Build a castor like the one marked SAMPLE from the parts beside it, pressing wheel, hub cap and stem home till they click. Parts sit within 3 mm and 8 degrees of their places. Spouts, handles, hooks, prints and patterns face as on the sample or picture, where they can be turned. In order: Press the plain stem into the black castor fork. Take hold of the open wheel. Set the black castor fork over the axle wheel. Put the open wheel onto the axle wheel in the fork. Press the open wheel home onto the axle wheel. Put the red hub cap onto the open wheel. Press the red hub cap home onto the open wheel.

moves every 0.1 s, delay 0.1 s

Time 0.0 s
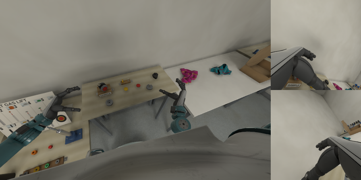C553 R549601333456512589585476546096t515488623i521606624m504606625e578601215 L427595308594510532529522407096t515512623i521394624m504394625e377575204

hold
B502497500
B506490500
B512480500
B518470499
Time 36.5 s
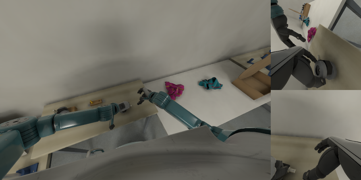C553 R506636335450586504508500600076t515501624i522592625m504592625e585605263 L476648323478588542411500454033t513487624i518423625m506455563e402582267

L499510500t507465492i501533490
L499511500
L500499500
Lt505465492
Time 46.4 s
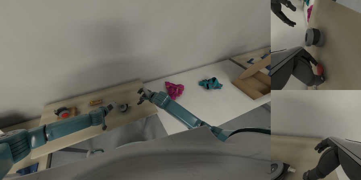C553 R506636335450586504508500600076t515501624i522592625m504592625e585605263 L451658328463583542425500434022t515480624i515431626m507456573e396586256

Lm500500497
Lt501482496i502518495m500500497
Lm500500497
Li503517495m500500497
hold
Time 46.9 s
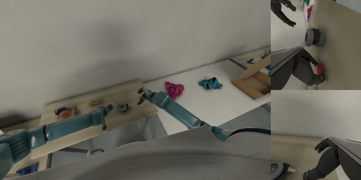C553 R506636335450587504508500600076t515501624i522592625m504592625e585605263 L451658328463583542425500434020t515479624i515432625m507456569e396586256

Lm500500497
hold
L500499500m500500497
L500496500
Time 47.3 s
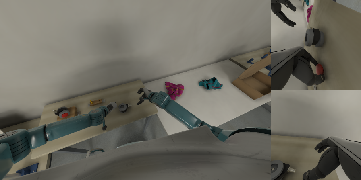C553 R506636335450587504508500600076t515501624i522592625m504592625e585605263 L451658328463583542425500434020t515479624i516432625m507456566e396586256

L502491500500501500500
L507483500500503500500m500499499
L514476499500506500500
L524471498500509500500
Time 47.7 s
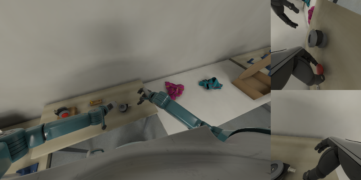C553 R506636335450587504508500600076t515501624i522592625m504592625e585605263 L452654328464583543423500436020t515479624i516432625m507456564e394584257

L534471495500512500500
L540478492500514500500e508491518
L539486490500513500500e511494517
L532495491500510500500
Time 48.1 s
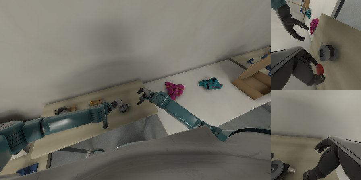C553 R506636335450587504508500600076t515501624i522592625m504592625e585605263 L466643326471583548414500449021t515479624i516432625m507455563e395580263

L523502493500507500500
L513505496
L505505499
L501503500499501499500
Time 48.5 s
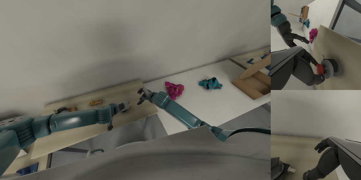C553 R506636335450587504508500600076t515501624i522592625m504592625e585605263 L476643323476583551409500459021t515479624i516432625m507455563e400581266

hold
L499500500500500500500
hold
hold
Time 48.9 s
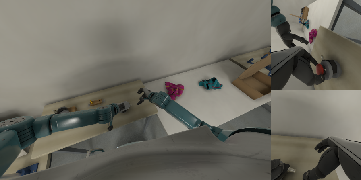C553 R506636335450586504508500600076t515501624i522592625m504592625e585605263 L477643323477583551409500460021t515479624i516432625m507455563e400581266

hold
L499501501
L499502501
L499503500501499500500
L500504500
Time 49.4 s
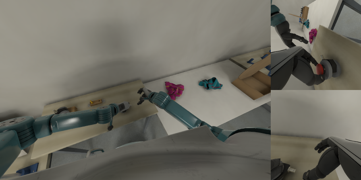C553 R506636335450587504508500600076t515501624i522592625m504592625e585605263 L476644323477583551409500459021t515479624i516432625m507455563e400581266

L500505500500500500500
L500505500
L500505500
L500500500
